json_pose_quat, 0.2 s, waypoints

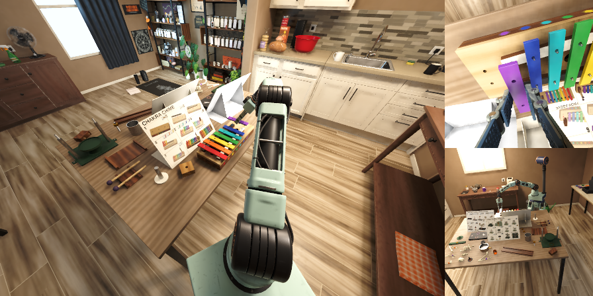R 679 -330 941, 42 26 -87, -53 85 0, 27. Base. Camera -6 101 1494, 64 -29 -71, -42 -91 0
{"arm": {"position": [0.679, -0.330, 0.941], "rotation": [0.245, -0.267, 0.929, 0.071], "gripper": 0.027}, "base": [0.000, 0.000, 0.000]}

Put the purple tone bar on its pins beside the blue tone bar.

{"arm": {"position": [0.682, -0.333, 0.921], "rotation": [0.248, -0.261, 0.931, 0.067], "gripper": 0.000}}
